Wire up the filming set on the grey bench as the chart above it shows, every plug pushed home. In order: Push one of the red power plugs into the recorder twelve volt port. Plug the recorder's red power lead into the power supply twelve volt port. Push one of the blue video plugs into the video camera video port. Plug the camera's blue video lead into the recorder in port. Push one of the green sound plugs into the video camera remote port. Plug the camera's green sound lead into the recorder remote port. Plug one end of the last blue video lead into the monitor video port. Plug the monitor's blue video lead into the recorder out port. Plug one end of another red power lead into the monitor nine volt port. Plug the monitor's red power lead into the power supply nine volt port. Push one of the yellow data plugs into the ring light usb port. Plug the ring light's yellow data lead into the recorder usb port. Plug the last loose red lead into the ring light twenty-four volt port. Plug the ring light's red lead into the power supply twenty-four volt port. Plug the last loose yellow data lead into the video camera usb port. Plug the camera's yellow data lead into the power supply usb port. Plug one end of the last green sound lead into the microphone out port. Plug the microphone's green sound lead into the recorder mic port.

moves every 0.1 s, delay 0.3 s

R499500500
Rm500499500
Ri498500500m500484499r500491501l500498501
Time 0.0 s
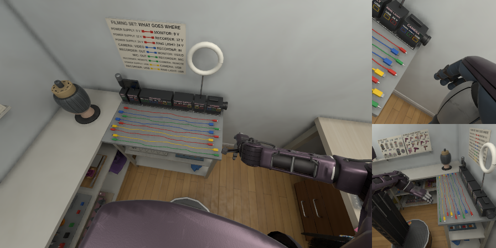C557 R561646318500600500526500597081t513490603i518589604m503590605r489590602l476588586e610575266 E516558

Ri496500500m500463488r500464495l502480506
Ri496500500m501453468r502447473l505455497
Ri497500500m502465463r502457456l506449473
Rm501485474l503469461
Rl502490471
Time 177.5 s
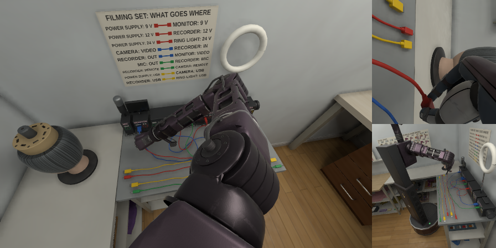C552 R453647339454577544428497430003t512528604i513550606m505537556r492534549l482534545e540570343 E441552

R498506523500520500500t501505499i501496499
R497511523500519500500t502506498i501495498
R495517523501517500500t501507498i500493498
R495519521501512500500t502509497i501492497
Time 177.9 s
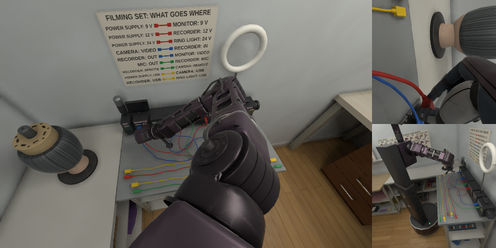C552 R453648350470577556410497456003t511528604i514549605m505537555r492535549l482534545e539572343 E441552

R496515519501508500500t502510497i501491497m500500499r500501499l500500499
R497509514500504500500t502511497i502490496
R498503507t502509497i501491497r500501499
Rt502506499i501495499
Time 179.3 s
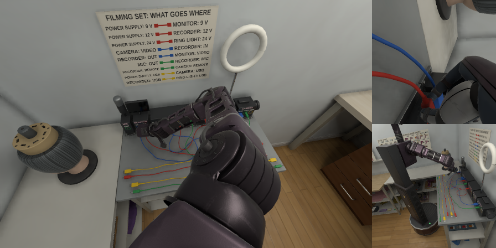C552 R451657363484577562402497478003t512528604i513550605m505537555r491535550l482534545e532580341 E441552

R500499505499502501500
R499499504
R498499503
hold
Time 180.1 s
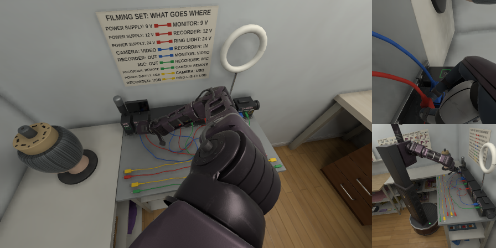C552 R451656366485579560402494483003t512528604i513550605m505537555r491535550l482534545e532580341 E441552

R500499502t502516494i503485494
R499499503t503525489i505476489r500500499
R499499504t503527487i504474486m500500499l500500499
R499499506r500500499
R499499506500500500500m500500499
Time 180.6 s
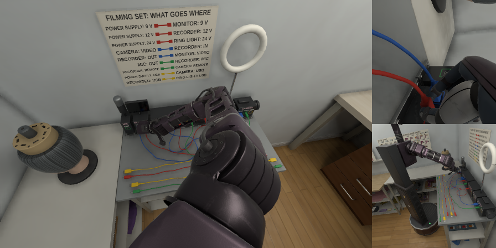C552 R451656366485579560402494483002t513529604i515549605m505537555r491536548l482535544e532580341 E441552

R500500505
hold
hold
hold
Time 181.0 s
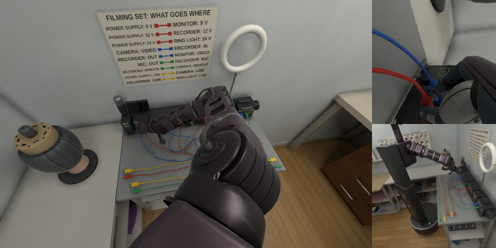C552 R450656367485579559402494483001t514529604i514548605m505537554r492536547l482535543e532580342 E441552

R499500505t504535480i507467478
R499501505t504537477i507465475
R500501506m500501499
R500501507i508465475
R500500508
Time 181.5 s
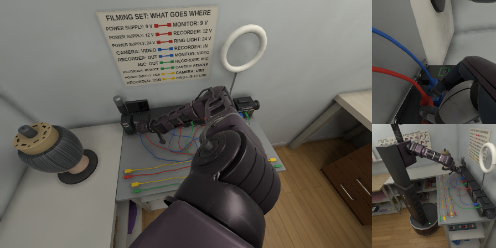C552 R451656367485579559402494482001t514530604i514548605m506537553r492536547l482535543e532580342 E441552

R500500508
R500500509
R500500510
R499500511
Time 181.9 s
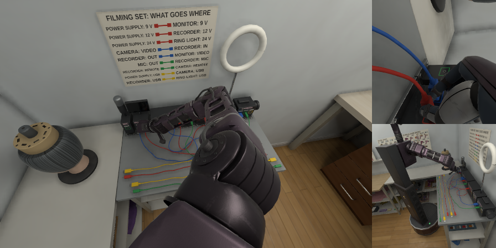C552 R450656368484579559402494482001t514531603i514549605m506538553r492536547l482535543e531580342 E441552

R499501512t503535478i508463474
Rt504535478
R500501508
hold
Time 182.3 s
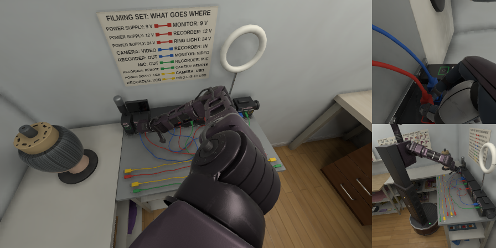C552 R450656369484579559402494482000t515531603i514550605m506538553r492536547l482535543e531580342 E441552

hold
R500500503t501530484i506468481
R500500499t500521491i504477489
Rt500508497i501492497
R500500500t501500500i500501500
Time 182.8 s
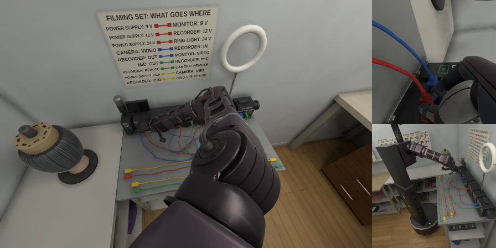C552 R450656370484579559402494482000t516531603i514550605m506538553r492536547l482535543e531580342 E441552

Rt501498500i500503500
hold
hold
hold
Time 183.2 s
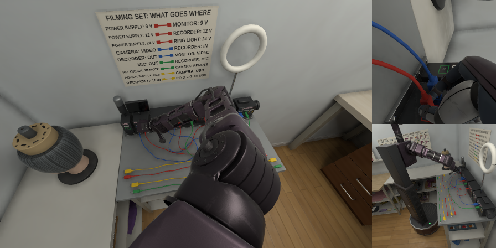C552 R450656368485579559402494483002t515530603i514551605m506538553r492536547l482535543e531580341 E441552

hold
R500500497
R501500493501499500500
R501500489502498499500
R501500487503497498500
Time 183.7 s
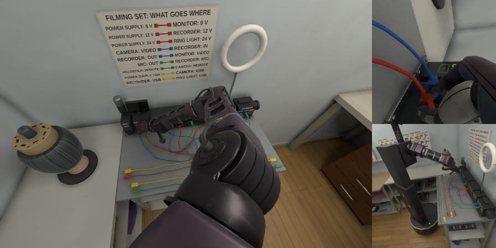C552 R450656369485579560402494483005t516528604i513553605m506538553r492536547l482535543e531580341 E441552

R501500487503497498500
R501500491t499499500m500500502r500500501l500500501
R501500496501500499500t498498500m500499505r500499504l500499503
Rt498497501m500499504r500499503
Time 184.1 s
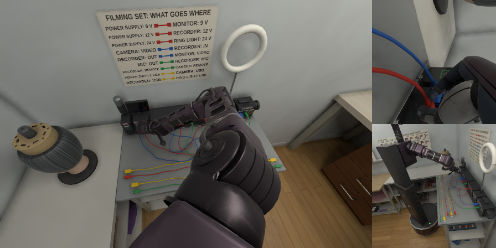C552 R451656366484578561402495481005t516528604i513553605m506538553r492536547l482535543e532580341 E441552

Rt498502501i500497500m500499508r500498507l501498506
hold
Rt499504500i500497500
Rt499505500i500496500
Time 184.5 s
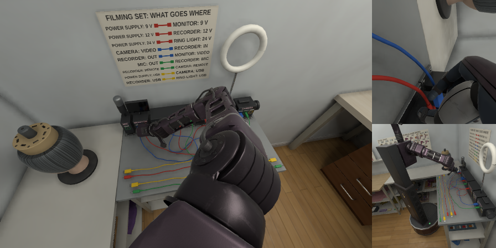C552 R451657363485577562402497479006t515527604i513553605m506537556r492535550l481534545e532580341 E441552

hold
Rt500504500i500496500
Rt500505500
Rt501505499i501496499
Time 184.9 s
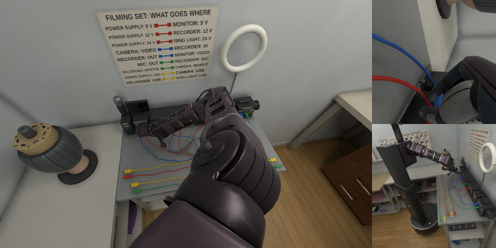C552 R451657363485577562402498479001t513530604i513549605m506537562r492533556l482532550e532580341 E441552

Rt501511496i502489496m500500498r500500498l500501498
Rt502517493i503484493m500500497l501500498
Ri503484493r500500497l501500498
Rm500500497l501500498
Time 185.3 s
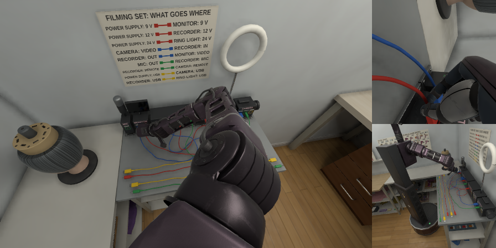C552 R451657363485577562402497479000t513533605i514547605m506537561r492533555l482533549e532580341 E441552

Rr500500498
Rt500511496i497491497m500500497r500500498l500500498
Rt499507498i495496499r500500498l500500498
R499499500m500500497r500500498
R499498503i499495498r500501498l500501499
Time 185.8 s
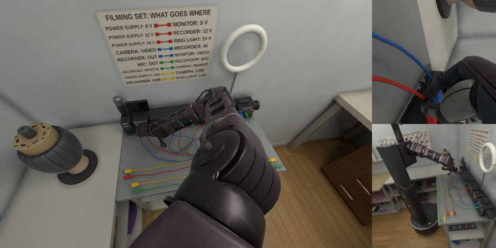C552 R451657363485577562402497479000t514535604i520543604m506537558r492533552l483533547e532580341 E441552

R498498506t503510497i500493497m500500498l500501499
R498498508t503512496i501491497m500501498r500501498l500501499
R498498510t503514495i501490496l500501499
R498498512t503515494i501489495l500501499
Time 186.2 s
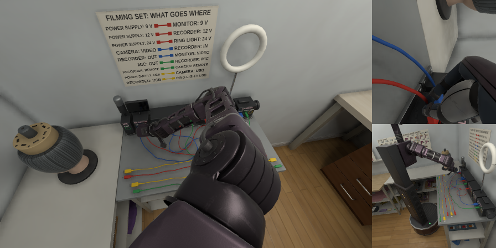C552 R451657363485577562402497479000t510534605i515544605m506537555r492533550l482533545e532580341 E441552

R498498514t503517493i501488494r500501499l500501499
R498498516
hold
Rr499501499
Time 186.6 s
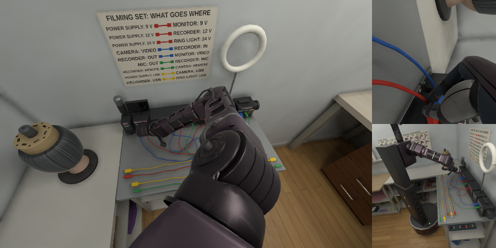C552 R451657364484578561402497478000t511533605i514542604m506538553r492534548l482535544e532580342 E441552

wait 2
R499499509
R500500505
R500500501e500498501
R501500498t501517494i499489495
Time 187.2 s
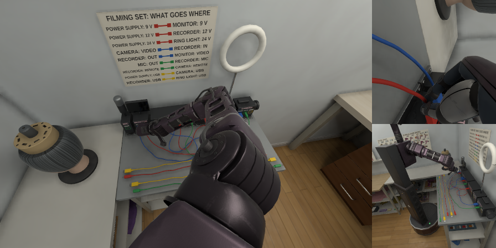C552 R451656365484578561402497478000t513533605i517542604m506538553r491536547l482535543e531580342 E441552

R500500498t501511496i499493497m500499502r500500501l500499501
Rt501500499i498502500m500500505r500499503l501498504
Rt501493500i498509501m500499508r500498507l501498506
Rt501492500i498511501
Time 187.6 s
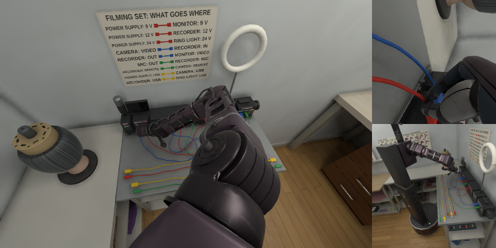C552 R452656363485577562402497479000t512534605i516542604m506538553r491536547l482535543e532580341 E441552

Rt501493500i497510501m500500504
Rt501497500i499504500r500500502l500500501
Ri499500500l500500501
R500498498i500499500
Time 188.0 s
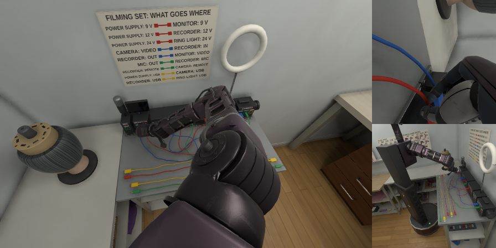C552 R452657363485577562402497479002t512529604i514550605m506537561r491534553l482533549e532580341 E441552

R500494496i500499500
R501488492
R503480484
R504474476t500496500i500504500
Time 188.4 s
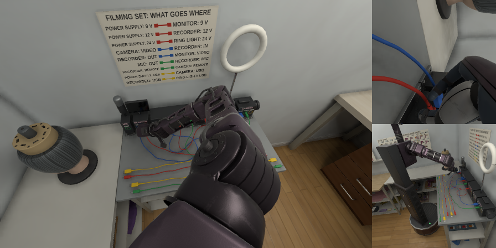C552 R452656363485577562402497479007t513525604i513553606m506537562r491534555l482533550e532580341 E441552

R504471467
R505471462i500503500
R505476465t500499500
R504482471
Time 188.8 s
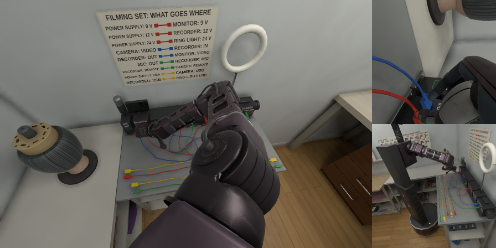C552 R453649357485577562402497479008t513525604i513554605m506537562r491534555l482533550e535575342 E441552

R502490483
hold
hold
hold
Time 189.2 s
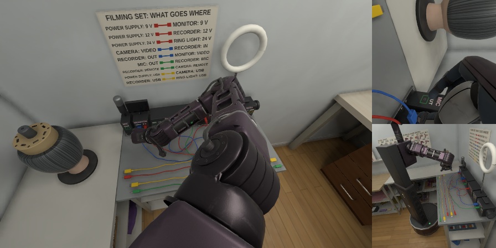C552 R455639343485577562402497479012t513522604i513556605m506537562r491534555l482533550e539572343 E441552

hold
B500500499
B499499492
B498498480
B497497465
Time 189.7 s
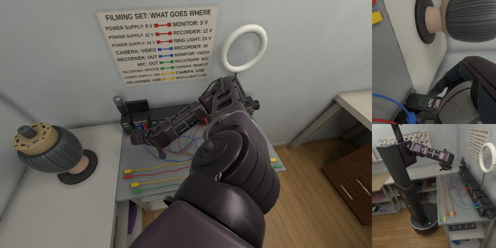C552 R455638341485577562402497479012t513522604i513556605m506537562r491534555l482533550e539572343 E441552

B496496452
B495494442
B495494434
B494493428
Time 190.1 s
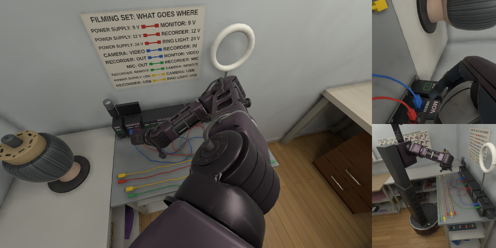C552 R455638341485577562402498479012t513522604i513556605m506537562r491534555l482533550e537572343 E441552

B494493427
B494493429
B494494434
B495495442
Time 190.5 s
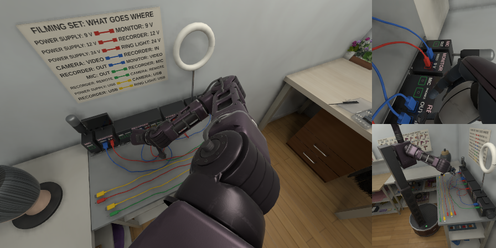C552 R455638341485577562402498479012t513522604i513556605m506537562r491534555l482533550e535572343 E441552

B496496452
B497497464
B498498478
hold
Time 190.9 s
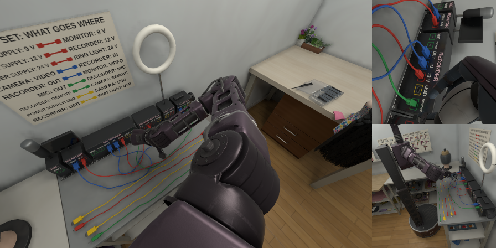C552 R455638341485577562402497479012t513522604i513556605m506537562r491534555l482533550e538572343 E441552

hold
hold
hold
hold
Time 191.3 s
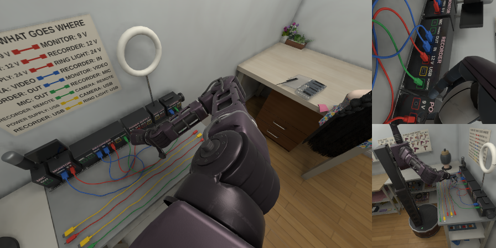C552 R455638341485577562402497479012t513522604i513556605m506537562r491534555l482533550e538572343 E440552

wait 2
R500500499500501500500
R500501499499503501500
R501502500498505502500e504508496
R502503501498507502500e507512494
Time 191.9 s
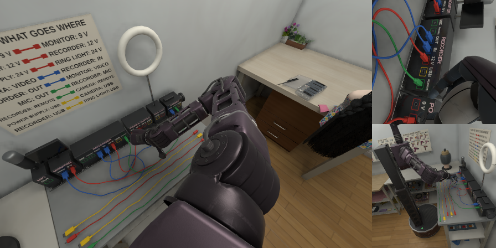C552 R455638341485577562402497479012t513522604i513556605m506537562r491534555l482533550e539572343 E441552

R505504502498508502500e508513493
R507504504497511502500e509513492
R511506506497513502500e511515490
R515507509497515501500e514516488
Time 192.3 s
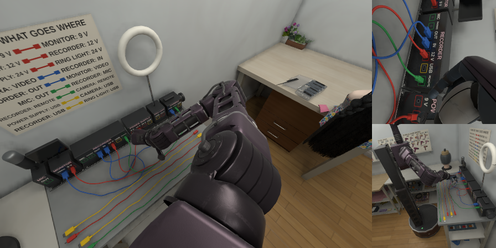C552 R456639341487578561401495486012t513522604i513556605m506537562r491534555l482533550e540575342 E441552

R521508512497517501500e518515486
R527508514497519501500e521514484
R533508517498520500500e523512483
R539507519499521499500e524510482
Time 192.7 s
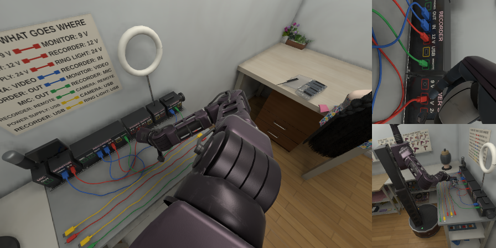C552 R462642345498581558401492507012t513522604i513556605m506537562r491534555l482533550e545581338 E441552

R544506520500521498500e525506482
R548505520501521497500e525503482
R550503519502520496500e525501482
R550500518503519496500e524499483
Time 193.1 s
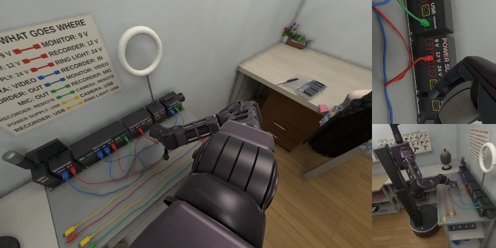C552 R475645352512583554406493533012t513522604i513556605m506537562r491534555l482533550e554586331 E441552

R547498516503517496500e521497485
R543496514503515495500e518496487
R536495511503512496500e514496490
R528496508503510497500e511496492
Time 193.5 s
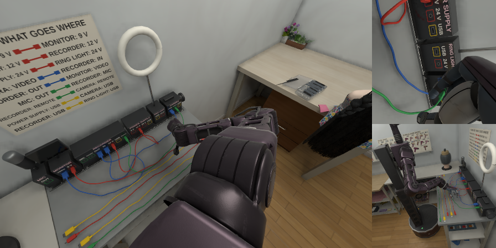C552 R499646361533581549421496561012t513522604i513556605m506537562r491534555l482533550e565586324 E441552

R519497505502507497500e507498495
R509498502
R502499500
R499499500
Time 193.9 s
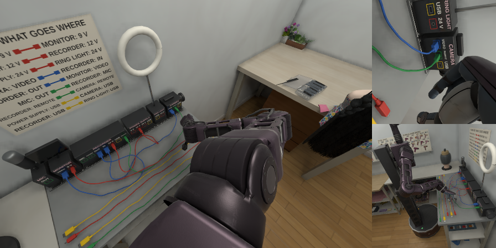C552 R514645366544577545432497573012t513522604i513556605m506537562r491534555l482533550e571584320 E441552

hold
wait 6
R500511502500499500500
R501524505500497500500
R503535508500496500500
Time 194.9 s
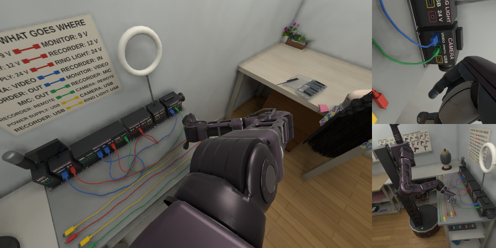C552 R515644367546577545433498574012t513522604i513556605m506537562r491534555l482533550e572584319 E441552

R504540509500495500500
R503537506500496500500
R501530502
R500520500
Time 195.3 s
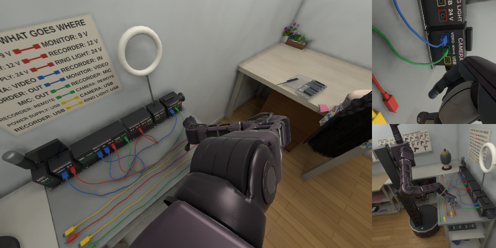C552 R516653369545577546430498572012t513522604i513556605m506537562r491534555l482533550e571588317 E441552

R499514499t500505500i500495500
R499508499
Rt500505500i501494500
R500501500t501505500i501494500
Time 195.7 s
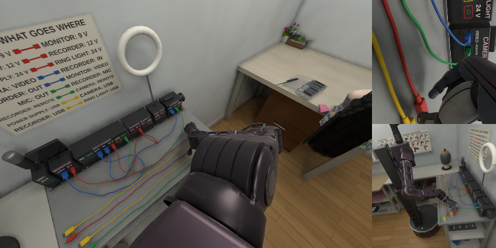C552 R517665371543576548428498569012t513522604i513556605m506537562r491534555l482533550e568595313 E441552

Rt501505500i501494500
Rt501503500i501493500
Rt501504499i501494498
R500502499500500500500t502509497i502490496m500499498r500500498l500500498
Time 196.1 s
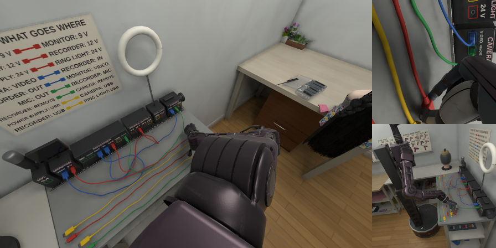C552 R517668371543576548428498569006t512526605i513552606m506537562r491534555l482533550e567596313 E441552

Rt502510496i502490495m500500497l501500498
Rt502512497i502488496r500500498
Rt501510497m500500497r500500498l501501498
R500501499i502487496r500500498l501500498
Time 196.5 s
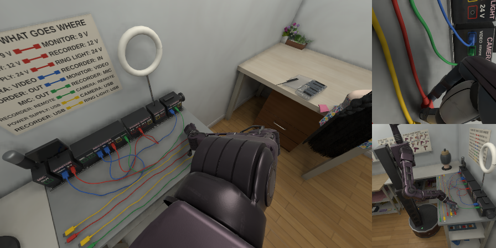C552 R517668371543576548428497569003t512528605i513550606m506537562r491534555l482533550e567596313 E441552

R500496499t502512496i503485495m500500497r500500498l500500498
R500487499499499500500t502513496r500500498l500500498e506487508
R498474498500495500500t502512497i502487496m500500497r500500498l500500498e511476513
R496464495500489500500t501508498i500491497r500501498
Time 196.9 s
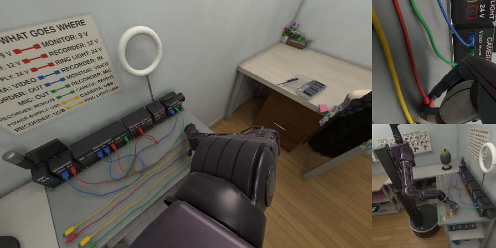C552 R517668371543576548428497569002t512529604i513549606m506537558r491534552l483533547e567597313 E441552

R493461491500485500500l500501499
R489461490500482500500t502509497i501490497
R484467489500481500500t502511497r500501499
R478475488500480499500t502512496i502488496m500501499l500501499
